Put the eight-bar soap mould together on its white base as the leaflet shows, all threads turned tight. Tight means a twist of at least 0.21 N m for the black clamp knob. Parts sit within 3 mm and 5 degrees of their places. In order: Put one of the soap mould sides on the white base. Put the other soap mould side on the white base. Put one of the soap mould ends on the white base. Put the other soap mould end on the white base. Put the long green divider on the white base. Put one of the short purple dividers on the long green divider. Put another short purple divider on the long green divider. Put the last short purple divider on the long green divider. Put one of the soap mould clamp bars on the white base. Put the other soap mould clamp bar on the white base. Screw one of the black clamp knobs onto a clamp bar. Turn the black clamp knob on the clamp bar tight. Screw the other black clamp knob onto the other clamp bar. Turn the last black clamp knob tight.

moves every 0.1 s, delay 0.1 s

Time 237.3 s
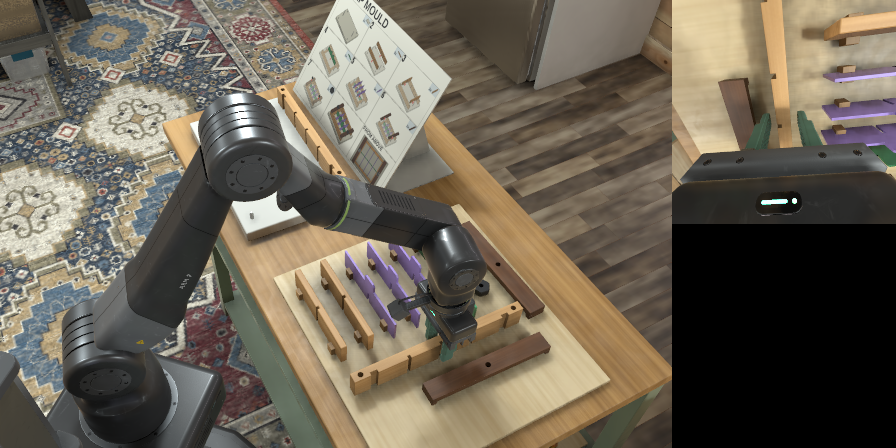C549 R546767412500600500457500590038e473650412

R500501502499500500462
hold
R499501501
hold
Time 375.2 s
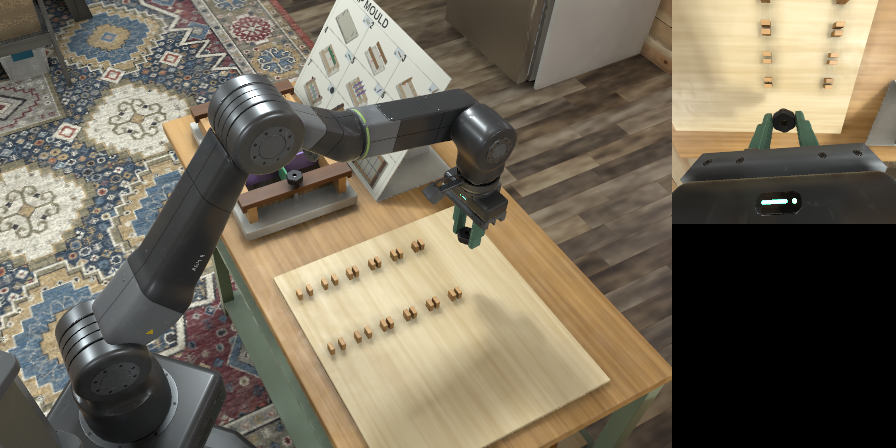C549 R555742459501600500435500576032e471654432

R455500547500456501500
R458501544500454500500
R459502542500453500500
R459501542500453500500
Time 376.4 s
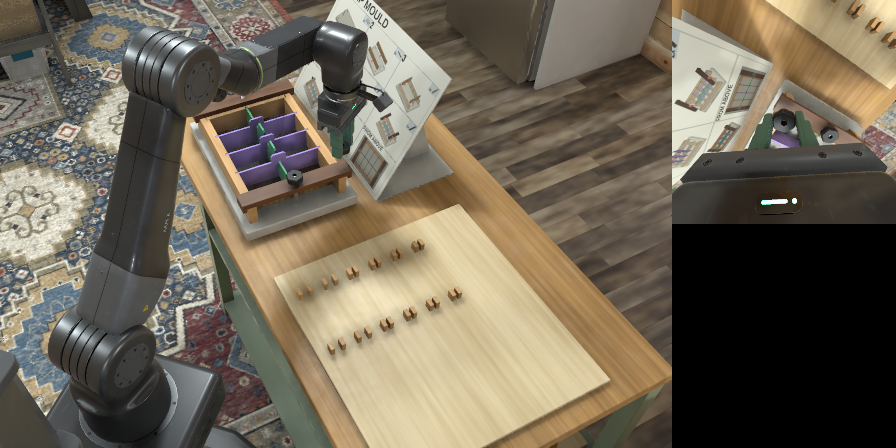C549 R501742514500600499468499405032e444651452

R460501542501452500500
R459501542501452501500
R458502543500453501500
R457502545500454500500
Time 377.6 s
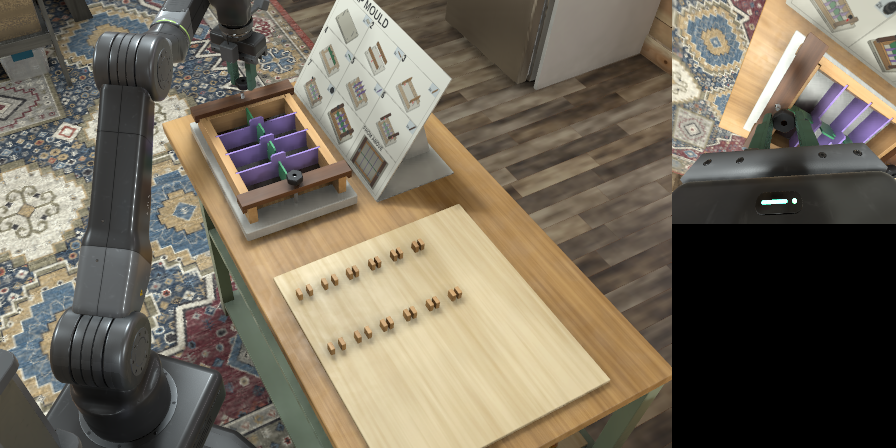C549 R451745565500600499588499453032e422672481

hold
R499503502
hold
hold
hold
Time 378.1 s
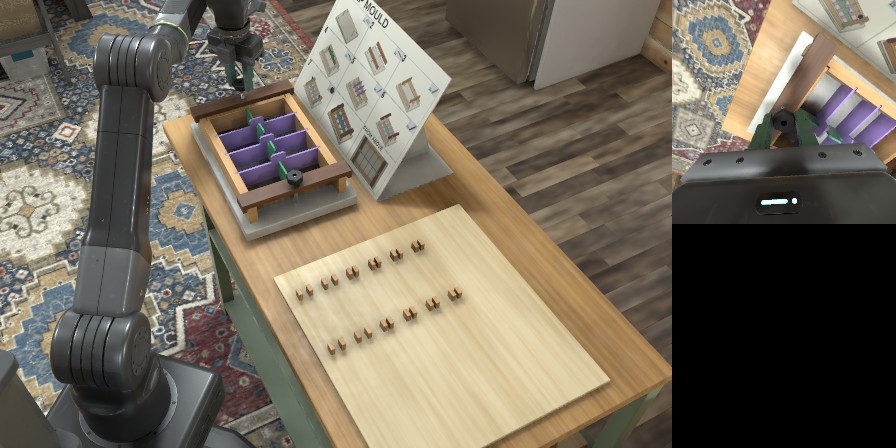C549 R451746566500600500588500453032e422672482

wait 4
R500502502
hold
hold
hold
R500502502
R500504502
R500506502
R499506502
R499506502
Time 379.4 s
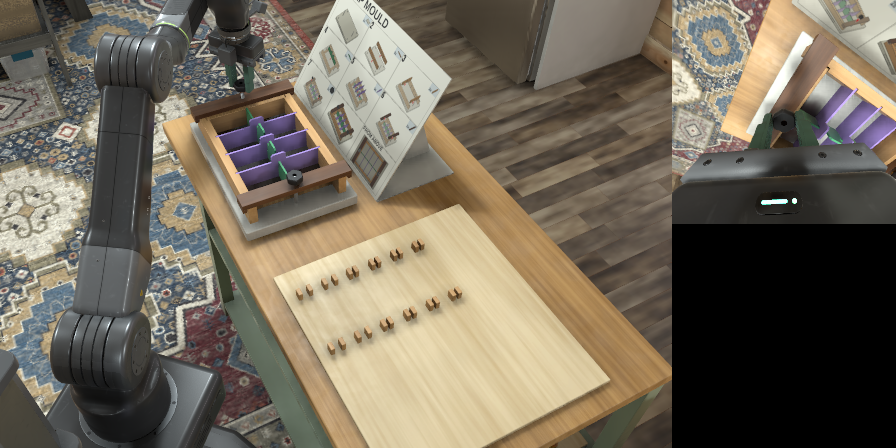C549 R451748566500600500588500453032e422673482

R499507502
R500507502
R500507501
R499507501
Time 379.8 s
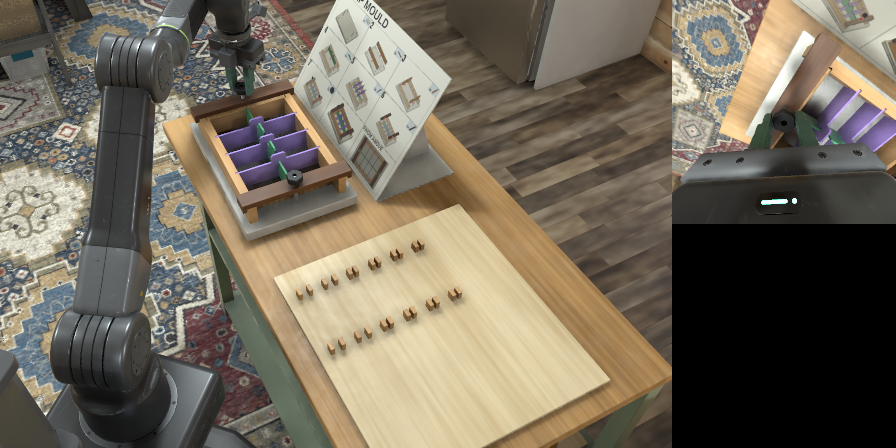C549 R451750566500600500588500453032e422674483

R499507502
R500505502
hold
hold
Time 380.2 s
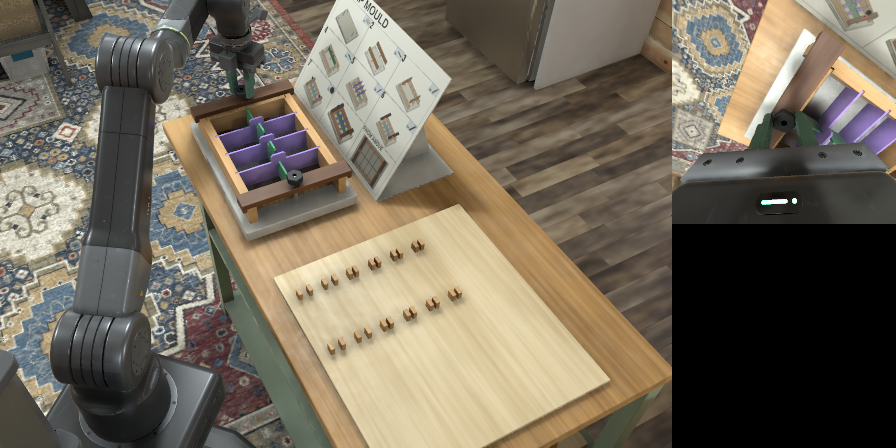C549 R451751566500600500588500453032e422674483

R500503502501524500500
R500503502501548500500
R500503502500557500500
R500503502500558500500
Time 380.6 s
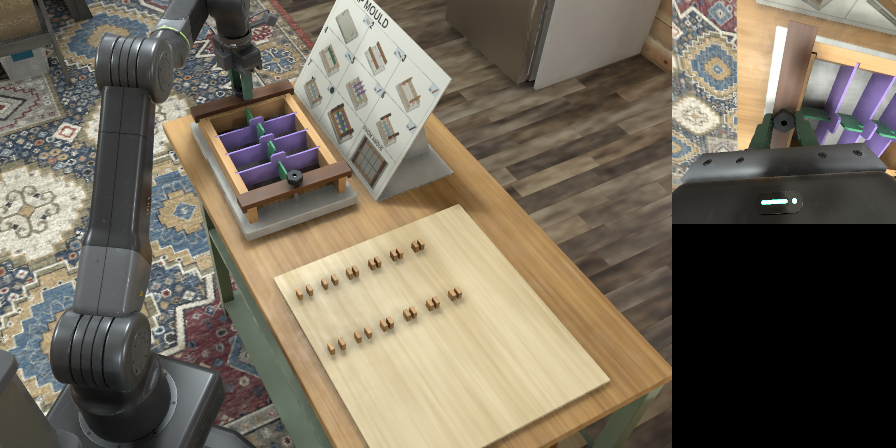C549 R451751566500600500549500413032e422674483

R500503502500558500500
R499503502500558500500
R499503502500558500500
R499503502500558500500
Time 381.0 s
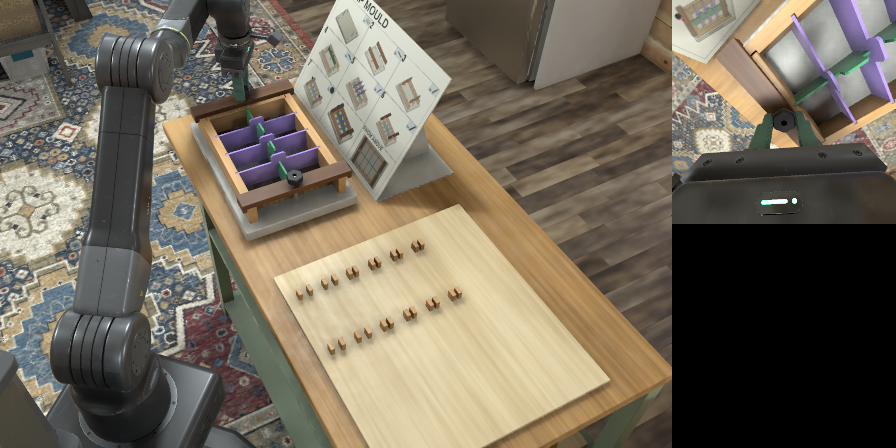C549 R451751566500600500466500406032e422674483

R499503502500558500500
R499503502500559500500
R499503502500559500500
R499503502500558500500
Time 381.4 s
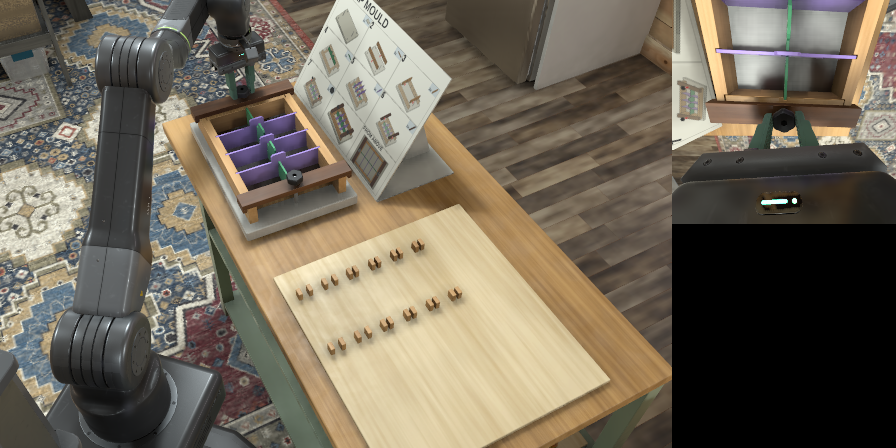C549 R451751566500600500406500466032e422673483

R499503502500558500500
R499503502500558500500
R499503502500558500500
R499503502500558500500
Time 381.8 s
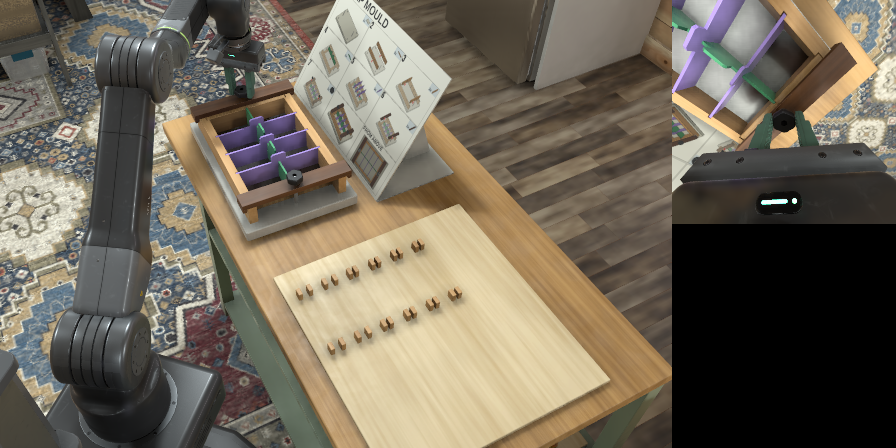C549 R450751566500600500413500549032e422673482

R499503502500559500500
R499503503500559500500
R499504503500558500500
R500504503500558500500
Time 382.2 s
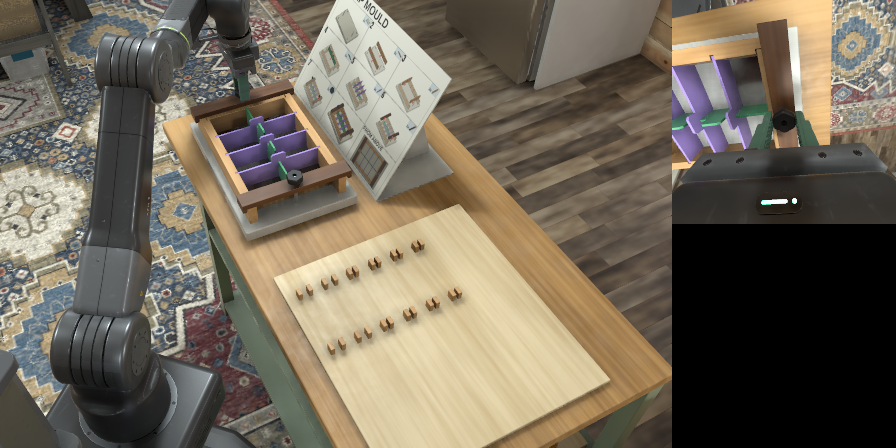C549 R450751566500600500481500598032e422673483

R500504503500558500500
R500504503500558500500
R500504502500558500500
R500504502500559500500
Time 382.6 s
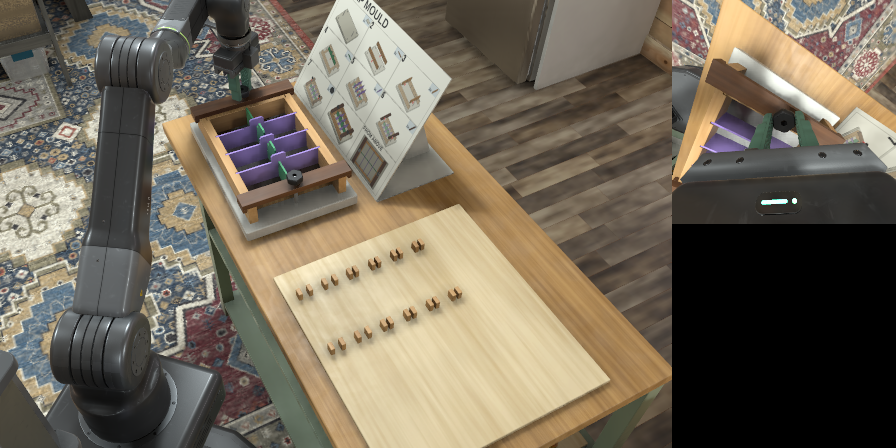C549 R450751566500600500563500578032e422674483

R500504502500559500500
R500504502500554500500
R500504502500534500500
R500503502500513500500
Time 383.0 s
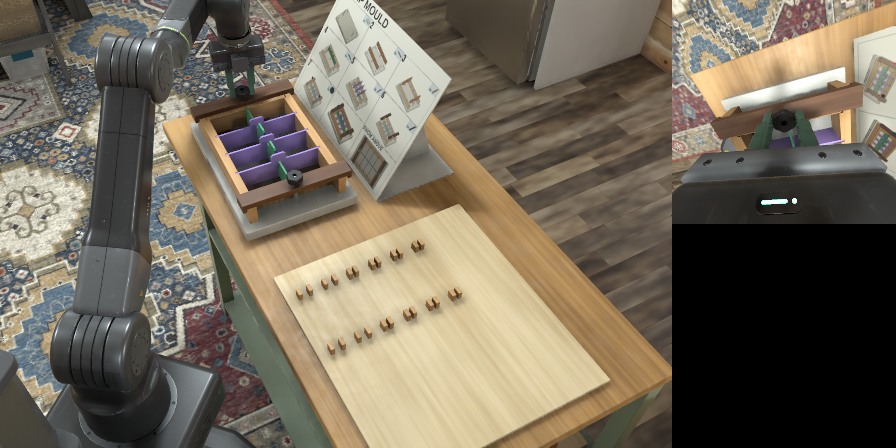C549 R450751566500600500599500517032e422674483

hold
hold
R499502502
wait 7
R499502501500500500513
hold
hold
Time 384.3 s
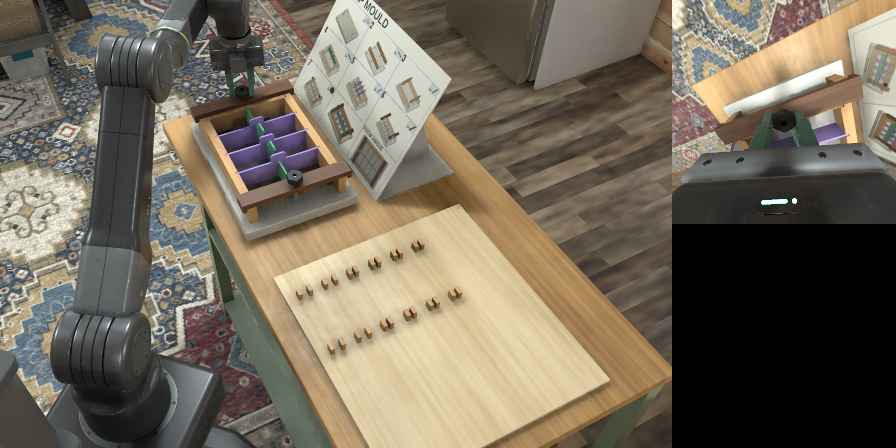C549 R450751566500600500599500515032e422673482

hold
R500501502
R500502502500485500500
R500503502500461500500
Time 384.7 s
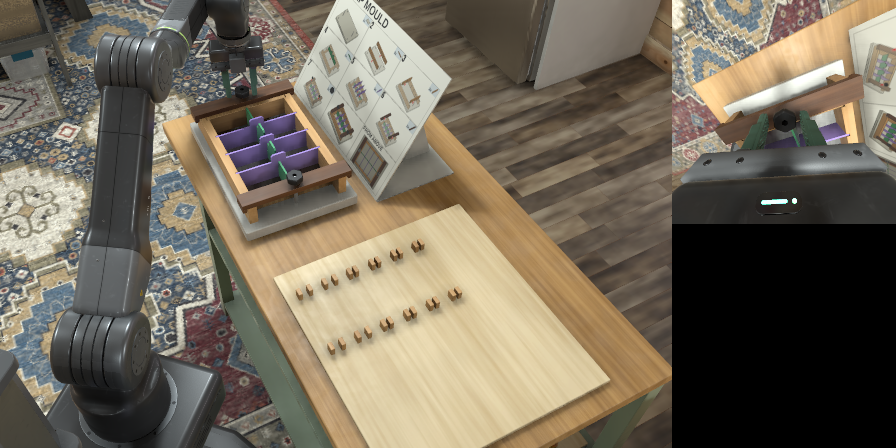C549 R450751566500600500598500518045e422673482

R500503502499447500500
R499503502499443500500
R499502502500442500500
R499501501500442500500
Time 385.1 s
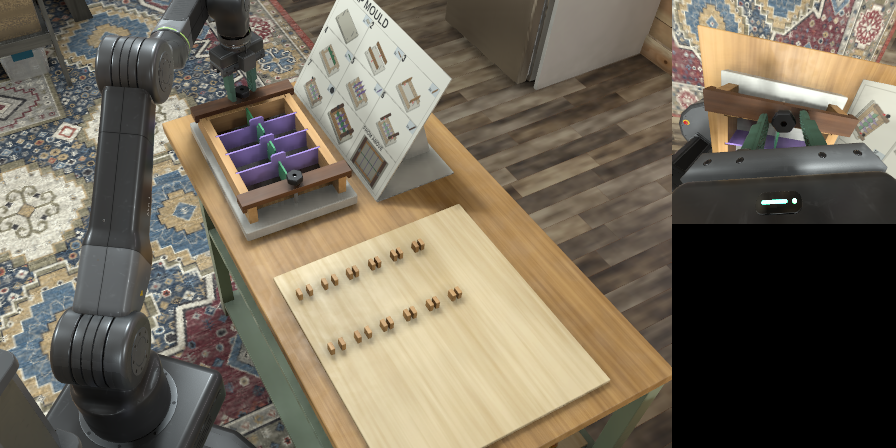C549 R450752566500600500557500582045e422674483

R500502501500442500500
R500502501500442500500
R500502501500442500500
R500502501500442500500
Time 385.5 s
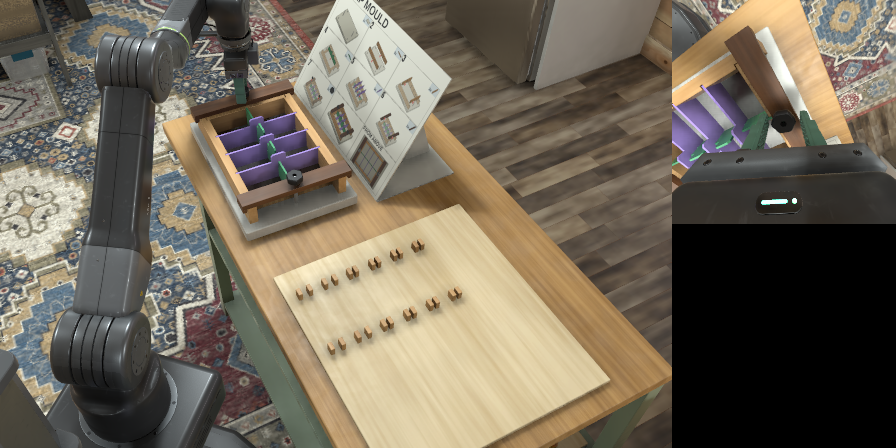C549 R450752566500600500474500597045e422673482

R500502502499442500500
R499501502499442500500
R499502502500442500500
R500502501500442500500
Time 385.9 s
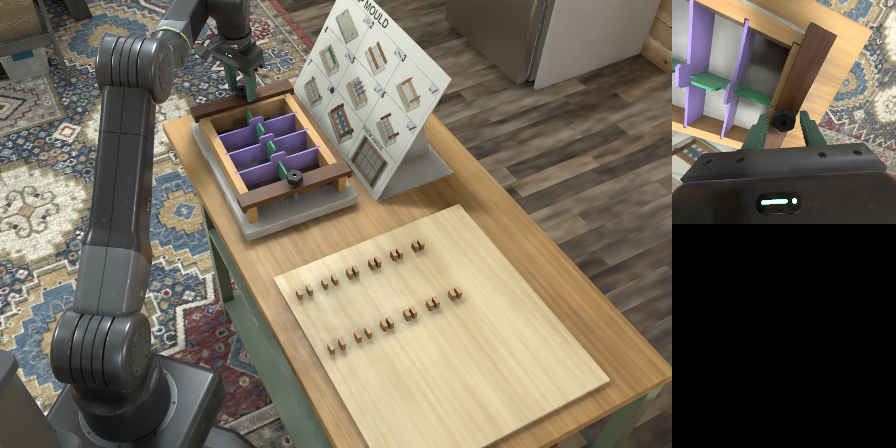C549 R450752566500600500409500542045e422674483

R500502501500442500500
R500502502500442500500
R499501502500442499500
R499502502500442499500
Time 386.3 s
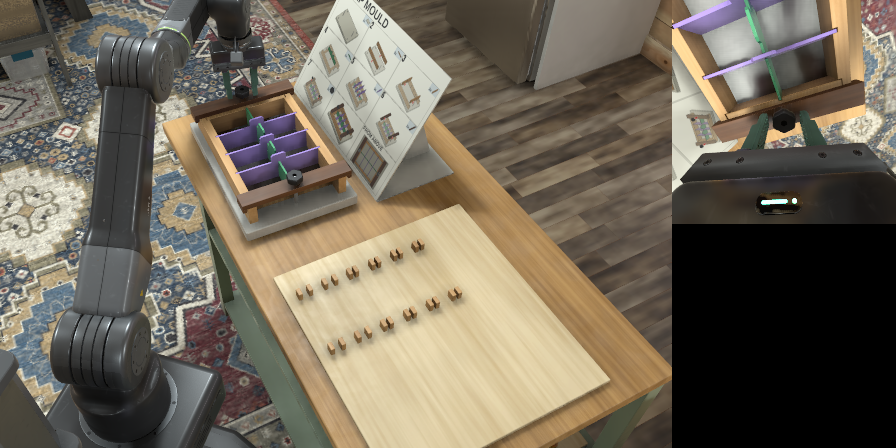C549 R451752566500600500409500457045e422674483

R499502502500442500500
R500502502500442500500
R500501501500442500500
R500501501500442500500
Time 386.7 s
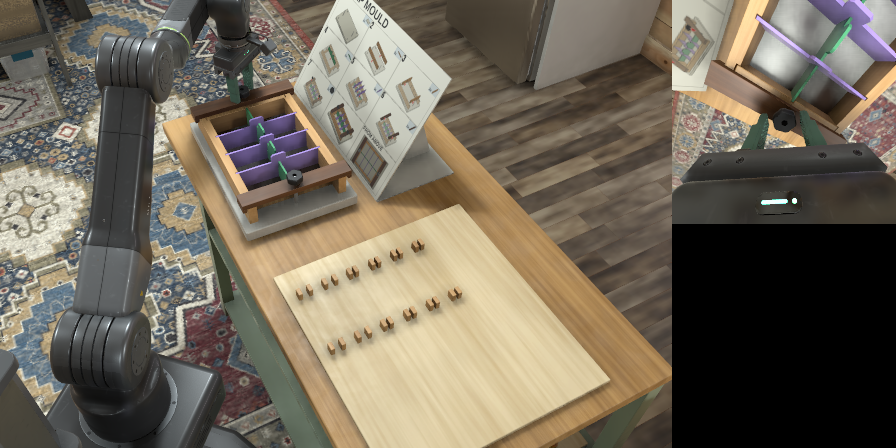C549 R450752566500600500475500403045e422673483

R500502502500442500500
R499502502500443499460
R499502501500458499460
R499501501500481500460
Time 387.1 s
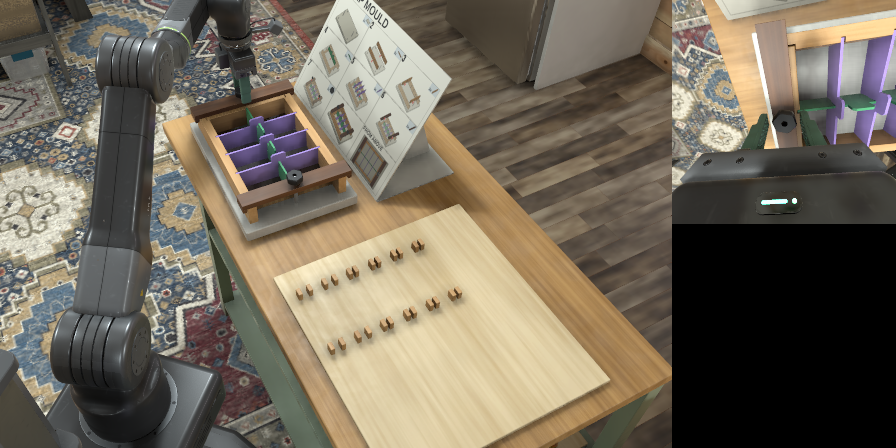C549 R450752566500600500555500417041e422673482

R499502502500495500468
hold
R500502502500515500500
R500502502500539500500
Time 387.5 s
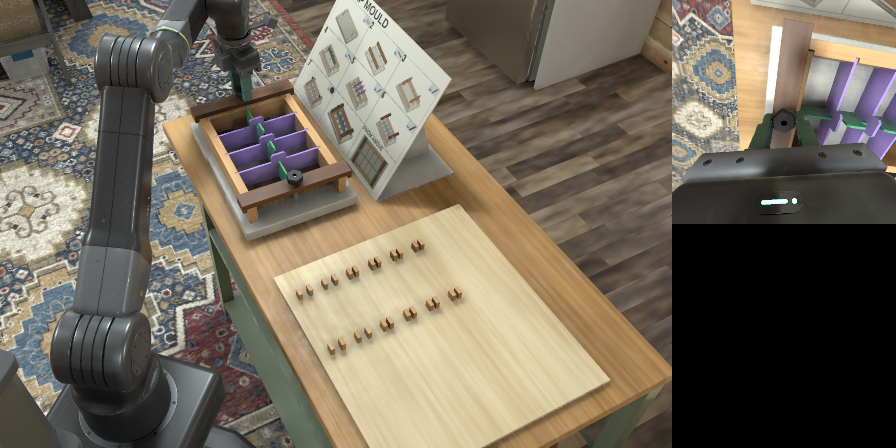C549 R450752566500600500561500421032e422673482

R500502502500554500500
R499502502500558500500
R499502502500558500500
R499502502500558500500
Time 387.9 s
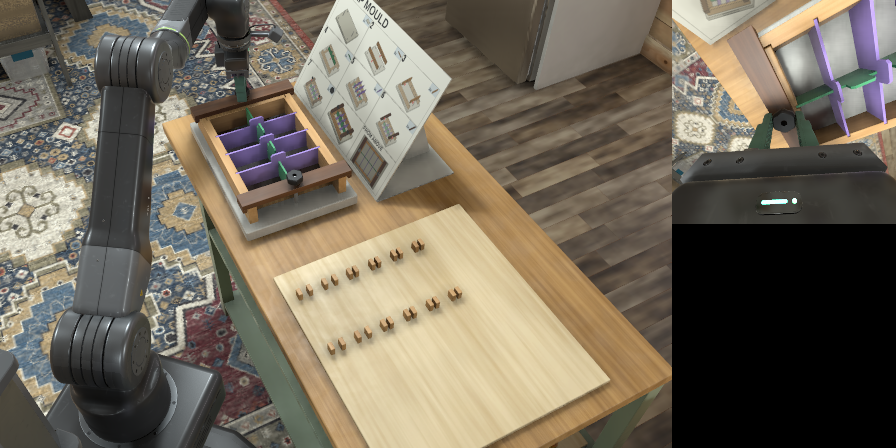C549 R450752566501600500486500401032e422674483

R499502502500558500500
R500502502500558500500
R500502502500558500500
R500502502501558500500
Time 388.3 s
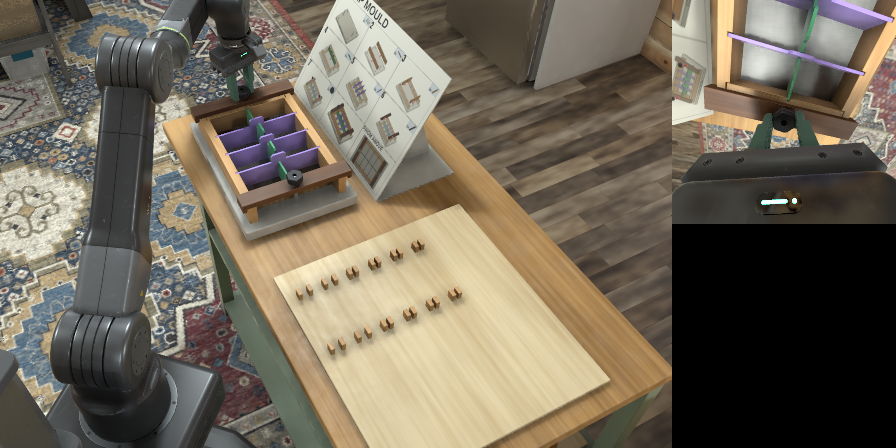C549 R450752566500600500415500447032e422674483

R499502502501558500500
R499502502500558500500
R499502502500558500500
R499502502500558500500
